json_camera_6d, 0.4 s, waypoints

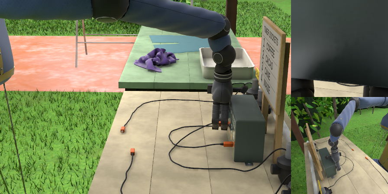R 263 97 1705, 3 89 45, -19 45 -87, 15, tips 0 -20 159, 15 18 160, -15 18 161. Camera 664, -1 -95 -31
{"arm": {"position": [0.263, 0.097, 1.705], "rotation": [0.981, 0.065, -0.184, -0.193, 0.450, -0.872], "gripper": 0.015, "thumb": [0.000, -0.020, 0.159], "index": [0.015, 0.018, 0.160], "middle": [-0.015, 0.018, 0.161]}}

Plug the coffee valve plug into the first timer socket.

{"arm": {"position": [0.262, 0.097, 1.703], "rotation": [0.981, 0.065, -0.184, -0.194, 0.450, -0.872], "gripper": 0.014, "thumb": [0.000, -0.018, 0.158], "index": [0.015, 0.017, 0.160], "middle": [-0.015, 0.017, 0.160]}}
